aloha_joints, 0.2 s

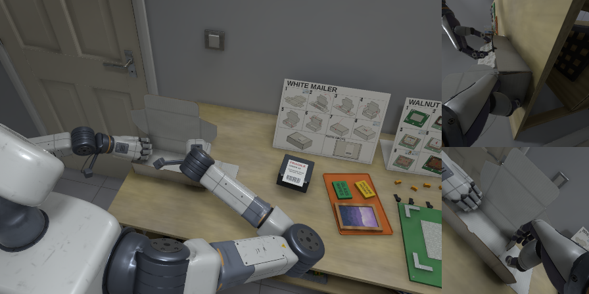R joints 48 50 -56 130 31 -72 53, 516 -135 93, 24 8 -97, 93 28 25, 39, tips 15 19 124, 21 72 126, 4 73 126, -12 73 122, -27 75 109. L joints 55 48 -73 110 54 -31 -45, 573 80 24, 72 -8 -69, 8 100 -3, 3, tips 15 -45 122, 22 -63 125, 4 -63 125, -12 -63 121, -28 -64 109. Torso joints 538. Base. Camera -140 -375 894, 67 15 -72, 24 -97 2
[0.962, 0.832, -1.278, 1.912, 0.942, -0.548, -0.787, 0.04, 0.015, -0.045, 0.122, 0.022, -0.063, 0.125, 0.004, -0.063, 0.125, -0.012, -0.063, 0.121, -0.028, -0.064, 0.109, 0.845, 0.878, -0.970, 2.262, 0.533, -1.262, 0.917, 0.40, 0.015, 0.019, 0.124, 0.021, 0.072, 0.126, 0.004, 0.073, 0.126, -0.012, 0.073, 0.122, -0.027, 0.075, 0.109, 0.538, 0.000, 0.000, 0.000]

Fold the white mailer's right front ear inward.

[0.936, 0.830, -1.284, 1.897, 0.896, -0.524, -0.794, 0.00, 0.017, -0.053, 0.119, 0.021, -0.057, 0.123, 0.004, -0.060, 0.124, -0.012, -0.063, 0.120, -0.027, -0.063, 0.109, 0.794, 1.044, -0.963, 2.314, 0.609, -1.002, 0.801, 0.36, 0.015, 0.021, 0.124, 0.021, 0.071, 0.126, 0.004, 0.071, 0.125, -0.012, 0.072, 0.122, -0.027, 0.073, 0.109, 0.538, 0.000, 0.000, 0.000]
